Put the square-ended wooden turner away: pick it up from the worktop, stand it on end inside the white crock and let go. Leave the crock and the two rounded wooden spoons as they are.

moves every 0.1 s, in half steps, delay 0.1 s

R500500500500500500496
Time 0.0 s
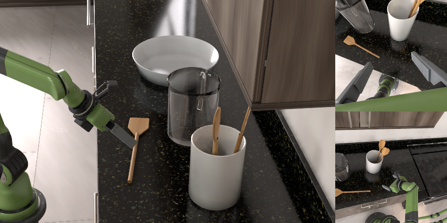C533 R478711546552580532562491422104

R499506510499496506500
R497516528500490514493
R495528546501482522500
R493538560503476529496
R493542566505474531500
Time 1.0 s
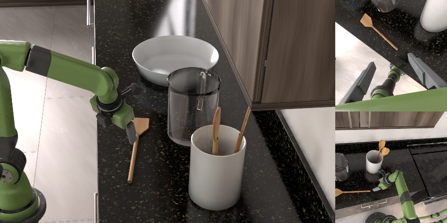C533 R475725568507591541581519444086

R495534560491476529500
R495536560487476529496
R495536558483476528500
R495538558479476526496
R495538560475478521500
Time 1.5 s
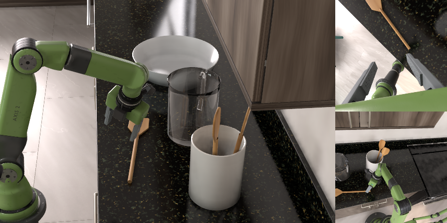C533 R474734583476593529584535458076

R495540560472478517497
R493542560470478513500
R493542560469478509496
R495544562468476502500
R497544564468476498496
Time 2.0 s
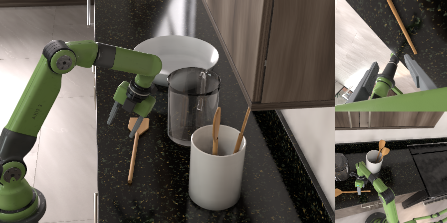C533 R473745599462592496588534466067

R498546566468476494500
R502546567471476491497
R508548569474474485500
R514548570474474483496
R522554571474474481500
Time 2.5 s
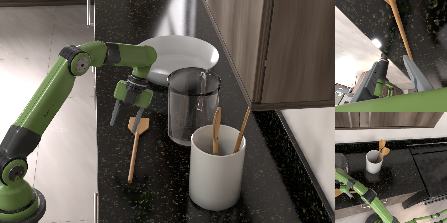C533 R473755614473591468595521478057

R530560570476476479496
R535562562478480479500
R537562550480484482497
R531556532483488488500
R522544515487492494500
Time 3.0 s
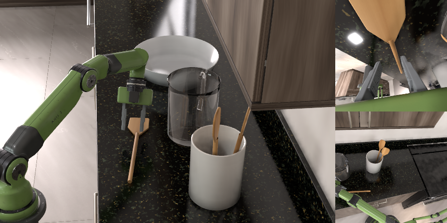C533 R481771629495584446600501493049

R514528504492496497500
hold
hold
hold
R500512498500500500478
R503524494
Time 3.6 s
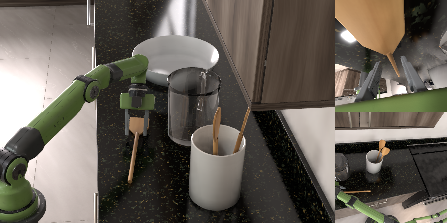C533 R483775630497582443600500495049

R503524494
R500514496
R500506500
R500502500
hold
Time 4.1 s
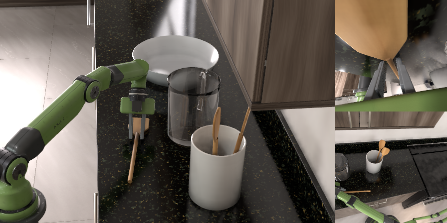C533 R483778629497582443600500495027

R500500500500500500474
hold
hold
hold
hold
hold
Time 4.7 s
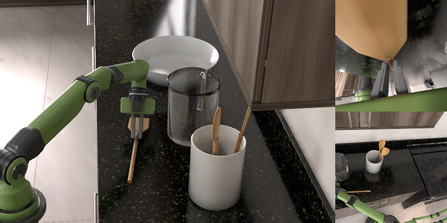C533 R483779629497582443600500495012

hold
hold
R500480498503498494500
R501456494505496489500
R501420490510496479500
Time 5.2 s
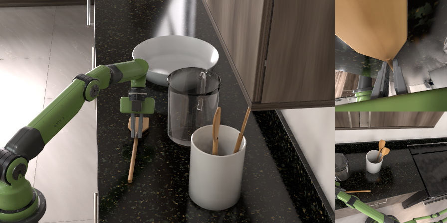C533 R483775628501583444600496496011

R502400484515496474500
R504386478518496470500
R509384473519496472500
R514386469519498474500
R516388468521500474500
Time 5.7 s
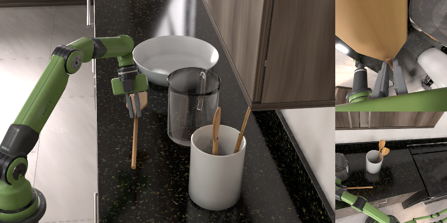C533 R485749623522588457597474497011

R520388466523502474500
R524390465525502477500
R527392461527502479500
R529390459529504479500
R531392457531504479500
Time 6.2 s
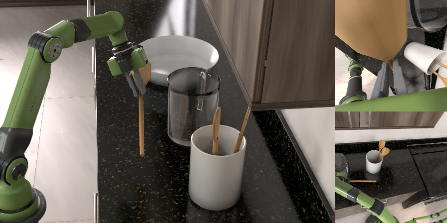C533 R490724615537589475590459489011

R533394455532504482500
R533396454534504482500
R536396452536504482500
R536400452537504480500
R536404452537504480500
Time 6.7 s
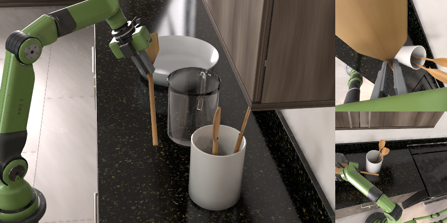C533 R498699604551586499583451472011

R535412454537504480500
R535418454536504482500
R537426454536504482500
R541434456538504482500
R545448459538506484500
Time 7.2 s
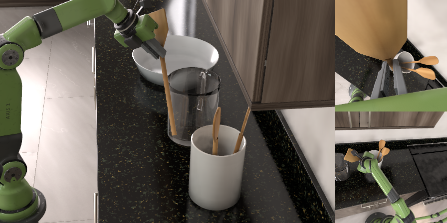C533 R508677591565572525573451452011

R547460461538506486500
R551470462540508488500
R551478462539508490500
R553486460539510492500
R553492460539510494500
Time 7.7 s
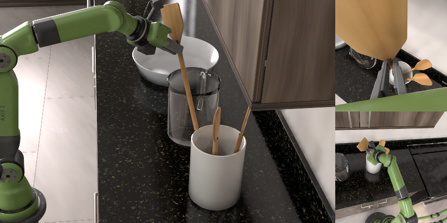C533 R520670582573555542565464434011

R546494467533510496500
R535496474525508497500
R518498486514504498500
R507500495
hold
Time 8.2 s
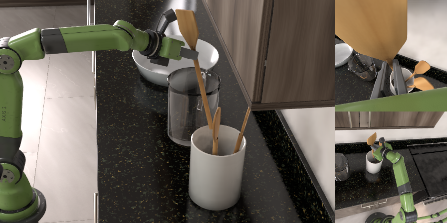C533 R528669576576545547561476425011

hold
hold
hold
R500500502
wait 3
R508524501500502502500
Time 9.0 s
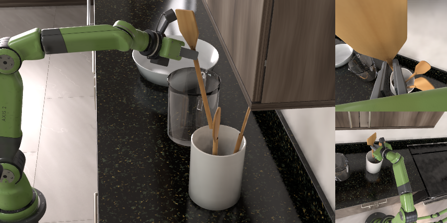C533 R528669577576545547561476425011

R520548500500502504500
R528578503499502506500
R530592503499502506500
R528606505497504508500
R522608504497504508500
